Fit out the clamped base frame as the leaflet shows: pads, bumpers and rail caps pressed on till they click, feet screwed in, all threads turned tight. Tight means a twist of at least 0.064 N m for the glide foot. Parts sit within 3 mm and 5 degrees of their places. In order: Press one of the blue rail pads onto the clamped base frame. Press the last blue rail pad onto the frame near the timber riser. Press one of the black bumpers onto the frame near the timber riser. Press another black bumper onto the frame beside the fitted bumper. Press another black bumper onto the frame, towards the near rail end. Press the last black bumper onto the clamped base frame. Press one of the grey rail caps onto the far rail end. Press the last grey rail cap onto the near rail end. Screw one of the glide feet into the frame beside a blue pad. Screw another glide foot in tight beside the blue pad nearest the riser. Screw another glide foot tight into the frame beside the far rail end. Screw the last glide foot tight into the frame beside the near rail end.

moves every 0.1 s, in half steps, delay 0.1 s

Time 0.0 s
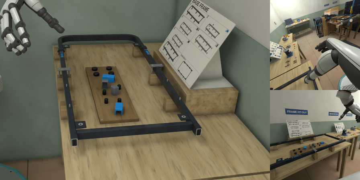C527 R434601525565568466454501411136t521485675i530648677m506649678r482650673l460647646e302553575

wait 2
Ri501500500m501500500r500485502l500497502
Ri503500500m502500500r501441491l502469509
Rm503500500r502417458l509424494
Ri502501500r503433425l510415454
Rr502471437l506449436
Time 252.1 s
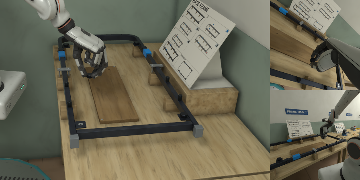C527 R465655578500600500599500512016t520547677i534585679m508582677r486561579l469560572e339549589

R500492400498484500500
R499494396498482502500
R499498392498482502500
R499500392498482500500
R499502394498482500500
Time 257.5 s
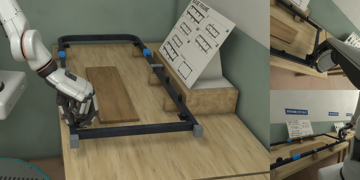C527 R461666507501600499600499505025t521544677i535595680m509585678r486561579l469560572e370549570

R538500566500494502500r500497509l501497508
R502500594r500499506l500500505
R459500577500496498500i500500501r500500505l500501504
R438500532500496498500t507508499r500500503l501500502
R460498446502496500500t502502500r500500503l501500502
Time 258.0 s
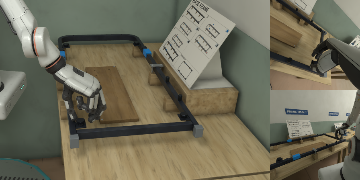C527 R465666519500600499600500509034t519537677i534593677m509592678r486558589l469557580e368548575

R499500388502496502500t500501500l501499502
R535504416500496504500t499500500m499488497r500499502
R551506489500496502500i498491498l500499501
R536502564498496500500m500499500r500499501l500499501
R498500596498496500500m500501500
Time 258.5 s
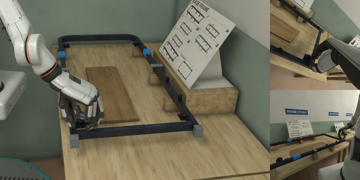C527 R464666507500600500599500513030t521541677i534593679m509592678r486558593l469557583e375551566

R455498575l501499501
R438500526500496498500t507508499
R464498442t502502500
R505500389502496502500t500501500
R539506421500496504500t499500500m498488497
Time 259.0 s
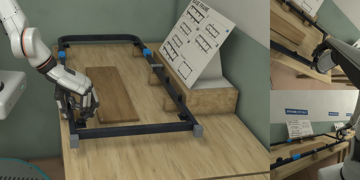C527 R459666517501600499598499517035t522541677i534592678m511603681r486557594l470555584e368548573

R554508491500496502500
R530502566498496500500m500499500
R492498595498496500500m500501500
R451498573
R435500524500496498500t507508499
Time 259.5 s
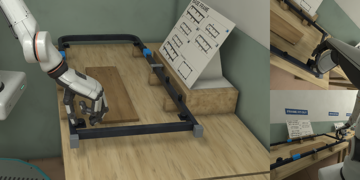C527 R466667517499600499598501522036t516534677i534592678m509592678r486557594l470555585e373549569

R466500442t502502500
R515500389502496502500t500501500
R547504419500496504500t499500500m498489497
R554506495500496502500
R526500568498496500500t500499500m500499500
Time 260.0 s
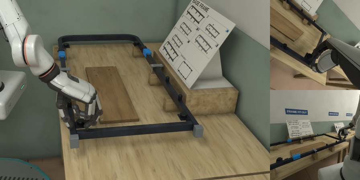C527 R464667506500600500597500526030t521541677i534594678m509593678r486557594l470555585e375551563

R484498593
R446498570500498498500
R433502520502496500500t507508499
R470500440502496500500t501502500
R521500390502494502500m500499500
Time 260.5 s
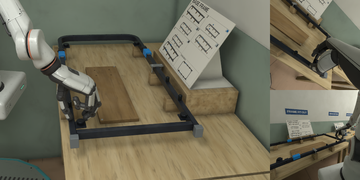C527 R459667520500600499596500529031t522540677i534592678m509593678r486557594l470555585e369548572

R551504425500496504500m498489497
R554506499498498502500
R523500571498496500500m500499500
R478498594m500501500
R442500564500496498500
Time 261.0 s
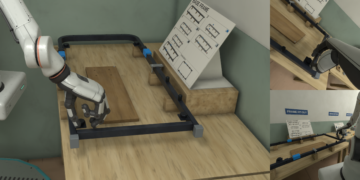C527 R468667513499600500594501533032t518539677i534592678m509591678r486557594l470555585e377552564

R433502514t506508499
R476498437502496500500t501502499
R527498392
R555504426500496504500t499499500m499489497
R552508505498496502500
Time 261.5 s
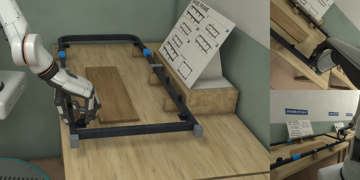C527 R462666510501600500593499537035t522542676i536599679m509596678r486557594l470555585e375551563

R519502571498496500500m500499500
R472498592
R438498562500496498500
R433500510500496498500t506507499
R480498435502496500500t501502500
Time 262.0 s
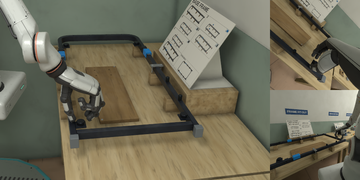C527 R461667520500600499591500540031t520539677i534592678m509592678r486557594l470555585e373550568

R535500393502496502500
R562504428498496504500
R554510503
R515506573498498500500
R468498590496496498500
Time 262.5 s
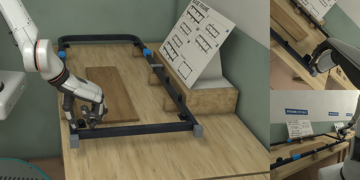C527 R467667508499600501590500544029t521541677i534592678m509592678r486557594l470555585e380554559

R434498556500496498500
R431502515502496500500t510507499
R482502473t502502499
R535502460
R540502465t499499500m499499500
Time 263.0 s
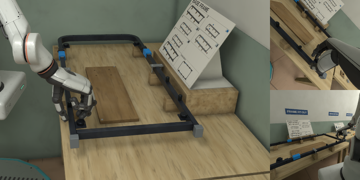C527 R458667519501600499588500547029t522542676i534592678m510593678r486557594l470555585e373550567

R513502485m499497499
hold
hold
Rt500501500i500498500m500498500
Rt500503500i500496500m500496500
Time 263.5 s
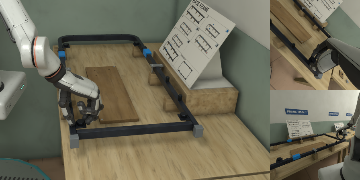C527 R463667514499600500588501547029t522541676i534592678m509592678r486557594l470555585e377552562

Rm500496500
Rt499503500i500496500m500496500
Rt499503500i500501500m500501500
Rt500503500
Rt500503500
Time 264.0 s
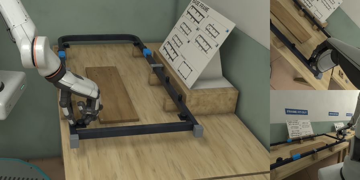C527 R463667514500600499588501547022t521545676i534588678m508588678r486557594l470555585e377552562

Rt500503500
Rt500503500
Rt500503500
Rt500501500
Rt501509497i499495499m500495498r500500499l500501499
Rt502520493i498490497m500490496r500500496l501501496
Rt503528489i498486495m500486494
R500498502500506498500t503526490i498487496r500500496l501501496
R500498502500528498500r500500496l501501496
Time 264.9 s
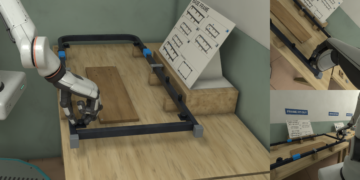C527 R463667514499600499588501547016t522551676i533588677m509588677r486557590l470556581e377552562

R500498502500554500500m499488495r500501496
R500498502500566500500t504526490r500501496l500501497
R502498500498568498500r500501496l500501497
R502498498496560498500t510526491i498491497m499487495r500501496l500501497
R500498496496552498500
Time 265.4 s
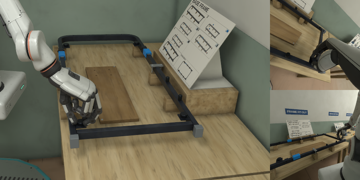C527 R463667515499600501600501509014t515551675i534585677m509589677r486558585l470558576e370548572

R500498494498544498500t515526491m500486494r499501497l500501498
R500498494498524500500
Rt517525491r499502498
hold
Rt518526491r500502499l500500499
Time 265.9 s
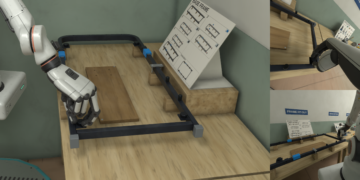C527 R463667515500600500596500474013t513552675i534584677m509589677r486559580l469559573e365547578

R500498496t512516495i498495498m499491497
R500498498t502503500i500499500m500498500r500499500l500500501
R500498500t500499500i500501500m500501500l500500501
Rt500499500i500502500m500501500
R498500500t501499500i500502500m500502500l501500500
Rt501498500i500502500m500503500
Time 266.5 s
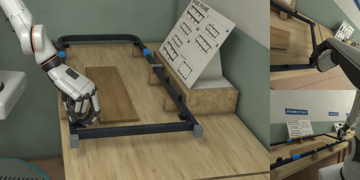C527 R463667515500600500596500473017t512550675i535586677m509590678r486559580l468559573e365547578

Rt504492500i499506500m500505499r500499503l501498503
Rt506491501i499507501m500504500r500499506l500499504
Rt506493501i499505501m500501500r500499505l500499505
R500492502t505494501i499505501m500502501r500499508l501499503
R500478502t503489500i500509500m500508500l502497505
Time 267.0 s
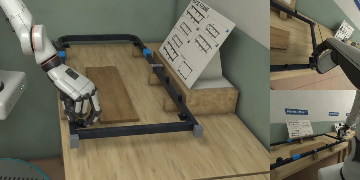C527 R463667515500600499596500473032t519541676i534594678m509595677r486558586l468558578e365547578

R500458500t502485500i500513500m500513500r500500506l501498506
R498440500t501487500i500512500m500512500r500500503
R498426500r500500502
R500418500500500500500
R500416500l501500501
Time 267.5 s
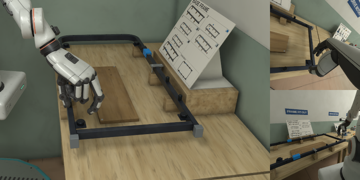C527 R463652515500600499596500473064t521524676i534609678m509610678r486557593l469555584e360547583

R500424500
R500436500
R500452500
R500470502
R500486500
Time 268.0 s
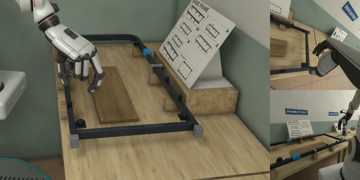C527 R463635515500600499596500473065t521523676i534610678m509610678r486557594l470555585e355547588

hold
hold
hold
hold
hold
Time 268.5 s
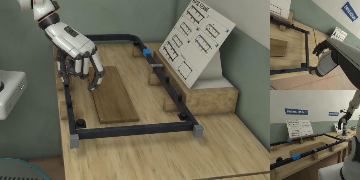C527 R463634515500600499596500473065t521523676i534610678m509610678r486557594l470555585e355547588

hold
hold
hold
hold
hold
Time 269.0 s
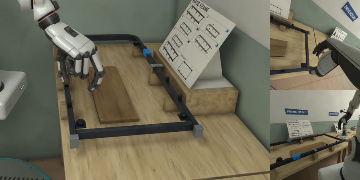C527 R463634515500600499596500473065t521523676i534610678m509610678r486557594l470555585e355547588

done
